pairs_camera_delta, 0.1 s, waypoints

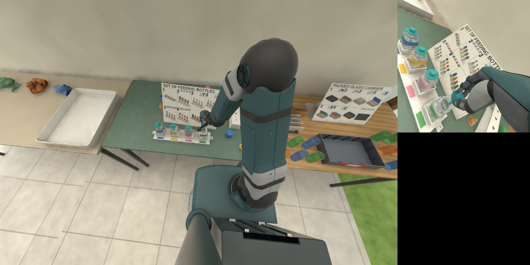R 34 -57 827, 0 46 89, -32 -84 44, 13, tips 16 33 124, 24 60 126, 6 62 125. Base. Camera 904, 0 -47 -88

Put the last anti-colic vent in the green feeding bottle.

position x=-1 y=+20 z=+34 grip=-13 thumb thumb_x=+1 thumb_y=+9 thumb_z=-3 index index_x=-1 index_y=-5 index_z=-1 middle middle_x=+0 middle_y=-4 middle_z=-2 | base forward=+0 left=+0 turn_left=+0.0
